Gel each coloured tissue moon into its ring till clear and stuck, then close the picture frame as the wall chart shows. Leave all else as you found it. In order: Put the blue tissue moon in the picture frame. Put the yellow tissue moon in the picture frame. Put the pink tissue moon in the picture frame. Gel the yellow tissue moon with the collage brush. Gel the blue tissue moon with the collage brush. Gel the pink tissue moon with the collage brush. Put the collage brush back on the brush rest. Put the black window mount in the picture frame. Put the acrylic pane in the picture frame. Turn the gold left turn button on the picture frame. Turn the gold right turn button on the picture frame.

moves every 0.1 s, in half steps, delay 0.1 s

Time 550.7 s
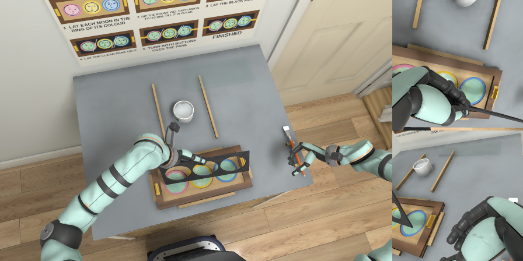C568 R583713306428554457476539589020t512500605i517533595m505533592e635627258 L515708304595528487525406477000t512463604i519458604m504460604e427685252

L502514477481490512500
L500510482487492509500
L497504490494496505500
L498498496
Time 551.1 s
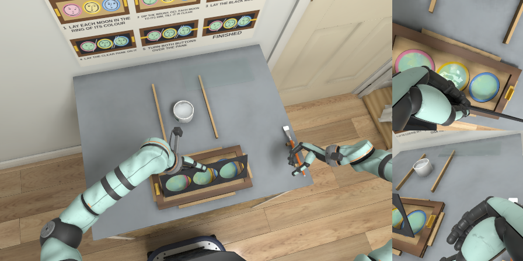C568 R583713306428554457476539589020t512500605i517533595m505533592e635627258 L515711301594533489532406489000t512463604i519457604m506459604e428685253

hold
Lm499508495
L498500496
L499510494499502503500
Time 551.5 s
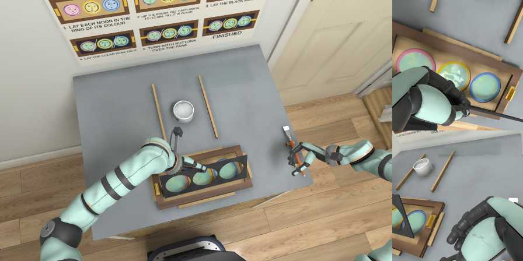C568 R583713306428554457476539589020t512500605i517533595m505533592e635627258 L515711301594533489532406489000t512463604i519457605m505460604e428685253

L500520491
L500520491
L499516494501500502500
L497514499
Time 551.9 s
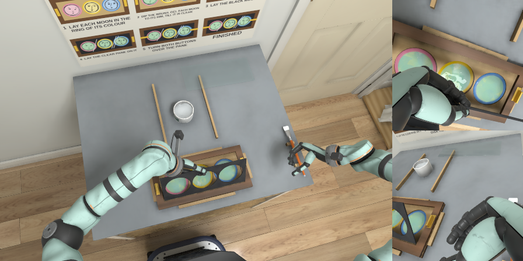C568 R583713306428554457476539589020t512500605i517533595m505533592e635627258 L515716300593535488534407489000t512463604i519457604m504460604e428686252

L498514505503500501500
L496516511507500501500
L495518513510500502500
L495520513511500504500
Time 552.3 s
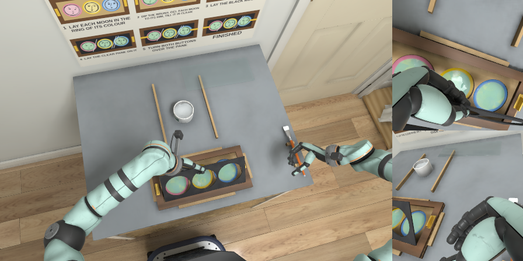C568 R583714306428554457476539589020t512500605i517533595m505533592e635627258 L515719303593536489534407484000t513464604i519457604m504461603e430688251

L495522513511500504500
L495524513513498503500
L496524511513498503500t509481491i497515493m500504497
L497524508513498503500
